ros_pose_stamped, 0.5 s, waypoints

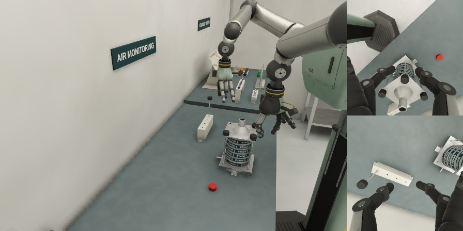R 447 -248 242, 1 2 -100, -11 99 2, 45, tips 0 -32 145, 23 103 129, 0 30 146, -23 100 131. L 355 125 237, -1 -1 -100, 93 37 -2, 40, tips 0 30 145, 23 -102 129, 0 -28 147, -23 -102 129. Base. Camera 721 896 681, -2 -90 -43, -100 3 -1
right_pose: {position: {x: 0.4474, y: -0.2475, z: 0.2417}, orientation: {x: -0.054, y: 0.998, z: 0.009, w: 0.006}}
right_gripper: {position: 0.0449}
right_thumb: {thumb_x: 0.0000, thumb_y: -0.0324, thumb_z: 0.1446}
right_index: {index_x: 0.0230, index_y: 0.1028, index_z: 0.1290}
right_middle: {middle_x: 0.0000, middle_y: 0.0302, middle_z: 0.1463}
right_ring: {ring_x: -0.0230, ring_y: 0.1004, ring_z: 0.1312}
left_pose: {position: {x: 0.3550, y: 0.1255, z: 0.2374}, orientation: {x: -0.559, y: -0.829, z: 0.008, w: 0.002}}
left_gripper: {position: 0.0397}
left_thumb: {thumb_x: 0.0000, thumb_y: 0.0296, thumb_z: 0.1448}
left_index: {index_x: 0.0230, index_y: -0.1024, index_z: 0.1294}
left_middle: {middle_x: 0.0000, middle_y: -0.0278, middle_z: 0.1468}
left_ring: {ring_x: -0.0230, ring_y: -0.1021, ring_z: 0.1292}
base: {forward: 0.0000, left: 0.0000, turn_left: 0.000}

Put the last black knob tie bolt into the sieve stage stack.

right_pose: {position: {x: 0.4809, y: -0.3804, z: 0.2201}, orientation: {x: -0.259, y: 0.966, z: 0.008, w: 0.002}}
right_gripper: {position: 0.0459}
right_thumb: {thumb_x: 0.0000, thumb_y: -0.0331, thumb_z: 0.1447}
right_index: {index_x: 0.0230, index_y: 0.1028, index_z: 0.1292}
right_middle: {middle_x: 0.0000, middle_y: 0.0305, middle_z: 0.1461}
right_ring: {ring_x: -0.0230, ring_y: 0.1035, ring_z: 0.1281}
left_pose: {position: {x: 0.3552, y: 0.1248, z: 0.2375}, orientation: {x: -0.559, y: -0.829, z: 0.009, w: 0.002}}
left_gripper: {position: 0.0396}
left_thumb: {thumb_x: 0.0000, thumb_y: 0.0299, thumb_z: 0.1442}
left_index: {index_x: 0.0230, index_y: -0.1025, index_z: 0.1296}
left_middle: {middle_x: 0.0000, middle_y: -0.0277, middle_z: 0.1469}
left_ring: {ring_x: -0.0230, ring_y: -0.1022, ring_z: 0.1291}
